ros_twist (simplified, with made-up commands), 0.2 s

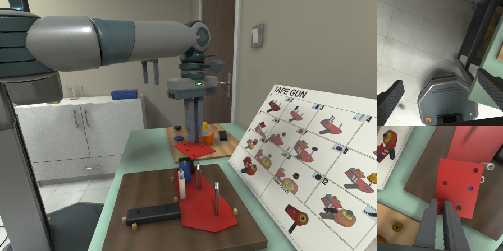R 375 -693 136, 0 0 -100, -100 9 0, 11. L 589 -12 240, 0 0 -100, 0 -100 0, 128. Base. Camera 57 -1098 334, 57 77 -30, 80 -60 -3

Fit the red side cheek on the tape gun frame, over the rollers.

right_twist: {linear: {x: -0.053, y: -0.079, z: -0.027}, angular: {x: 0.02, y: 0.00, z: -1.02}}
right_gripper: {position: 0.000}
left_twist: {linear: {x: 0.000, y: 0.000, z: 0.000}, angular: {x: 0.00, y: 0.00, z: 0.00}}
left_gripper: {position: 0.128}
cmd_vel: {linear: {x: 0.000, y: 0.000}, angular: {z: 0.00}}
